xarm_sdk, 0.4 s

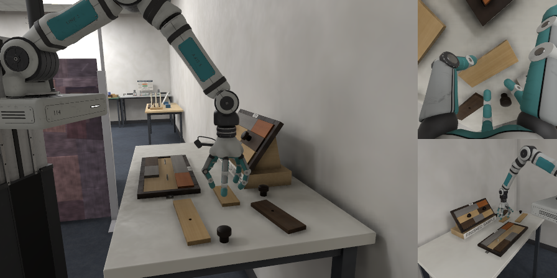R 619 95 47, 0 0 -100, 93 37 0, 73, tips 0 -45 147, 113 -37 129, 26 36 147, -27 36 147, -112 -37 129. Base. Camera 723 -730 364, -18 96 -21, 98 18 -2
arm.set_servo_cartesian([618.9, 94.8, 46.9, -179.8, 0.1, 111.8])
arm.set_gripper_position(395)
arm.move_thumb(0.0, -44.6, 147.1)
arm.move_index(113.1, -36.9, 128.9)
arm.move_middle(26.4, 36.1, 146.8)
arm.move_ring(-26.6, 36.1, 147.0)
arm.move_little(-112.3, -36.9, 129.0)
base.move(0.0, 0.0, 0.0)

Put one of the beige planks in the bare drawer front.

arm.set_servo_cartesian([618.2, 94.2, 15.4, -179.8, 0.1, 111.8])
arm.set_gripper_position(396)
arm.move_thumb(0.0, -44.0, 147.0)
arm.move_index(113.1, -37.1, 128.8)
arm.move_middle(25.8, 35.6, 146.7)
arm.move_ring(-26.5, 35.9, 146.9)
arm.move_little(-112.1, -36.8, 129.3)
base.move(0.1, 0.0, 0.0)
